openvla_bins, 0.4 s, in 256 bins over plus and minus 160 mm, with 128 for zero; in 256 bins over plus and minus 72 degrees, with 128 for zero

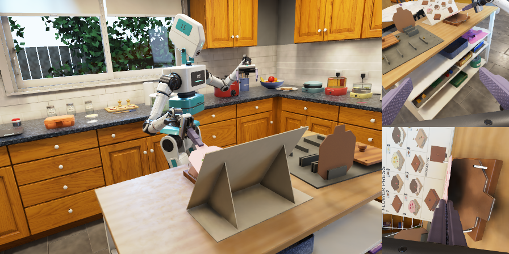R 43 83 1196, 47 59 -65, -15 78 60, 1. L 419 -352 1939, -14 73 -67, -97 3 22, 128. Base. Camera 535, -6 -96 -28

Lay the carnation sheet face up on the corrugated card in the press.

126 159 144 128 128 128 32 128 128 128 128 128 128 255 128 128 128
